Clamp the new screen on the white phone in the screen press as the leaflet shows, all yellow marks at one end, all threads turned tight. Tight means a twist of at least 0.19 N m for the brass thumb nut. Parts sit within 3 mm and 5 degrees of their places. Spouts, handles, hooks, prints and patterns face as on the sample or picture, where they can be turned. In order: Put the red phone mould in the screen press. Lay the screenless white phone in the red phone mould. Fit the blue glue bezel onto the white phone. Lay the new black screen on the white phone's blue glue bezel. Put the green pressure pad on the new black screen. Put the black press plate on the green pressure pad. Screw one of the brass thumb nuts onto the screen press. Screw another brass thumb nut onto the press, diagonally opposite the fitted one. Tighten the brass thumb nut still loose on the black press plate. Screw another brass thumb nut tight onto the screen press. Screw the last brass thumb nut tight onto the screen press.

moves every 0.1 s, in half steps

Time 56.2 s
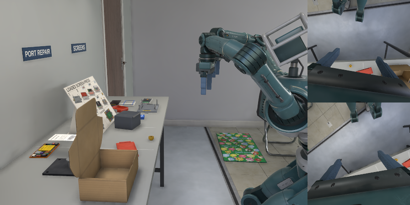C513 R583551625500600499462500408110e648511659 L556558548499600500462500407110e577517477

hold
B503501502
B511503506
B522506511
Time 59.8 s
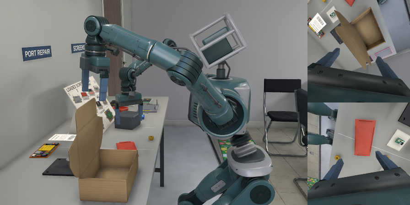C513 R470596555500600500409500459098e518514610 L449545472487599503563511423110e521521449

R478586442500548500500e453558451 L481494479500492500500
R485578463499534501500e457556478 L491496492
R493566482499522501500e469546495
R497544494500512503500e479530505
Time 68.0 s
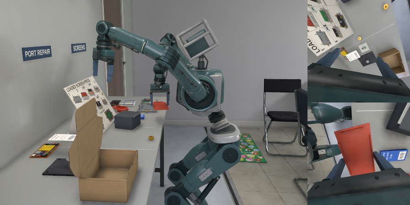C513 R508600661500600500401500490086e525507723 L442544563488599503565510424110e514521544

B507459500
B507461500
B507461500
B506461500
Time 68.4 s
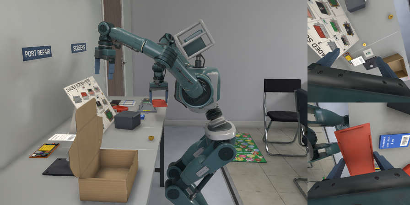C513 R507600678500600500401500490086e524507741 L441544580488599503565510424110e513521561

B506462500
B506463500
B506465500
B506466501
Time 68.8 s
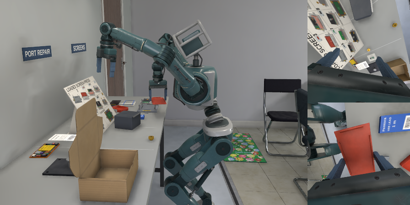C513 R506600694500600500401500490086e523507757 L440544596488599503565510424110e512521577

B506467501
B506468500
B505469500
B505472500
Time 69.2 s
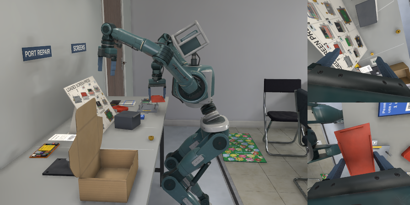C513 R505600706500600500401500489086e522507770 L439544608488599503565510424110e511521591

B504474500
B504475500
B504477500
B504479500
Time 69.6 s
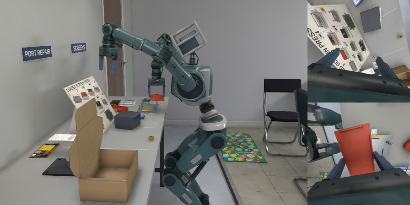C513 R504600719500600500401500489086e521507781 L438544621488599503565510424110e511521602

B503482500
B502484500
B502485500
B502487500
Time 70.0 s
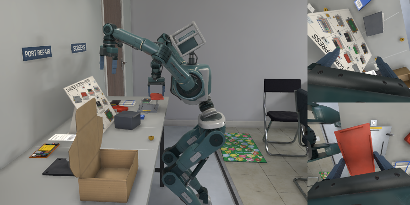C513 R504600725500600500401500489086e521507788 L438544627488599503565510424110e510521609

B502490500
B502492500
B501494500
hold
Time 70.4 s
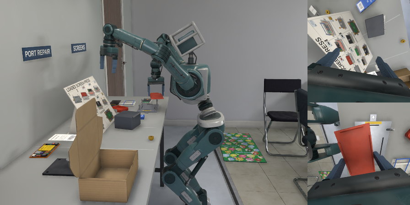C513 R504600730500600500401500489086e521507792 L437544631488599503565510424110e510521613

hold
hold
hold
hold
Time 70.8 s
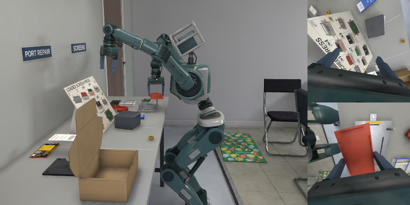C513 R504600730500600500401500489086e521507792 L437544631488599503565510424110e510521613

R490498502
R476498502500502500500
R456502502500514500500
R445506502500526500500
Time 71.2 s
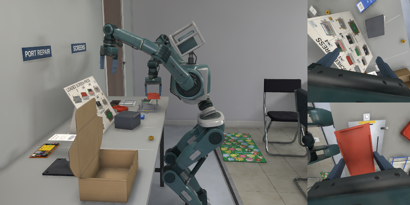C513 R497601730500600500400500496086e519508792 L437544632488599503565510424110e510521613

R451514502499528501500
R467524502499524501500
R484524502500514500500
R494518500
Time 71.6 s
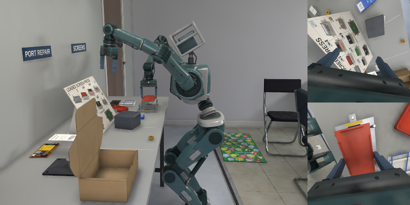C513 R491605731500600500401500510086e515510790 L437544632488599503565510424110e510521613

R500510500
hold
hold
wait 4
R496508499
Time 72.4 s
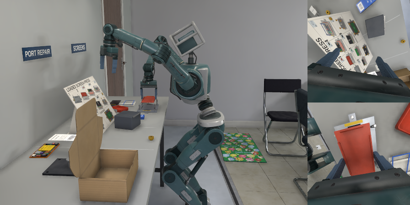C513 R491606731500600500401500510086e515510789 L437544632488599503565510424110e510521613

R493518496
R493532496e486506478
R497540497
R499534499
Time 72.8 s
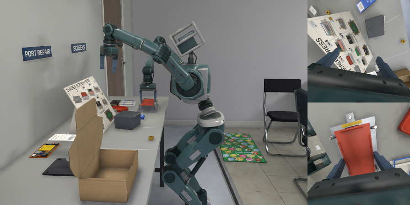C513 R490613730500600500401500510086e512512786 L437544632488599503565510424110e510521613

R500522500
R500510500
hold
hold
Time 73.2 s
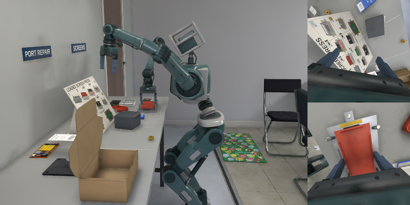C513 R490616730500600500401500510086e510513784 L437544632488599503565510424110e510521613

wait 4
R500500500
R501502499499500501500
R503506500
R501508501
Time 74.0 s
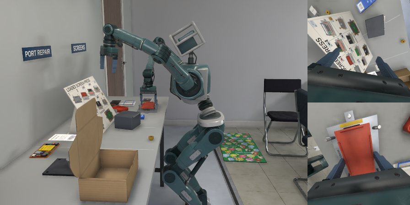C513 R490617730499600499401500510086e510513784 L437544632488599503565510424110e510521613

R500508500
R500508500
R500506500
R500508500
